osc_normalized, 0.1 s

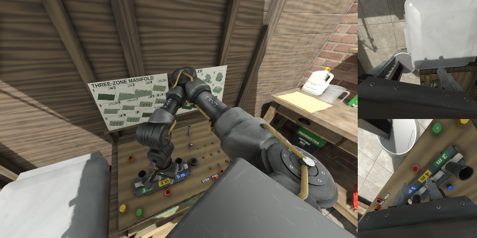R 336 -168 143, 0 0 -100, 82 57 0, 46. L 440 353 346, 0 0 -100, 80 -60 0, 110. Base. Camera 114 -55 695, 58 -51 -64, -66 -75 0

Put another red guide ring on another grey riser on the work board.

[-0.022, 0.007, -0.124, -0.002, 0.001, 0.117, 0.16, 0.000, 0.000, 0.000, 0.000, 0.000, 0.000, -1.00, 0.000, 0.000, 0.000]
